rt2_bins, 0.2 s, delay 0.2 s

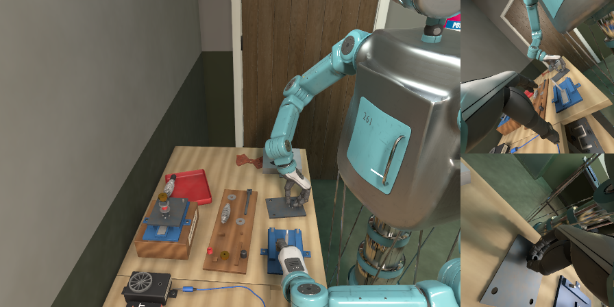R 232 -210 28, 24 1 -97, -89 41 -22, 8, tips 16 34 125, 24 58 126, 7 56 125. L 403 138 130, -6 -44 -90, 11 89 -44, 96, tips 15 12 123, 24 -105 124, 6 -106 125. Base. Camera 657 649 825, -20 -82 -53, -97 25 -3

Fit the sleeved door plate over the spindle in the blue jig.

0 128 128 138 128 128 128 255 128 128 128 128 127 128 128 128 128 128 128 128 128 128 128 0 128 128 128 128 128 128 128 128 128 128 128 128
